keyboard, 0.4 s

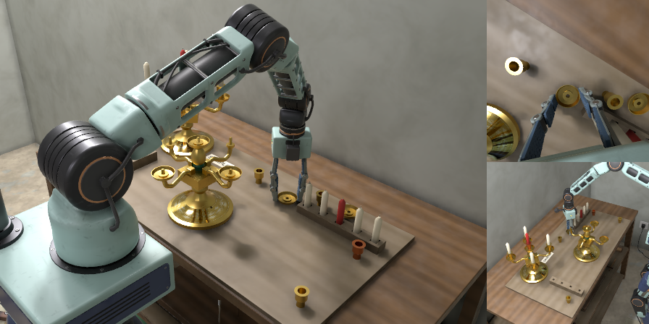R 129 774 1139, 0 100 1, 100 0 2, 52. Base. Camera 1613, 1 51 86, 100 -1 0

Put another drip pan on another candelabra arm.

> a1 r37 e2 x9
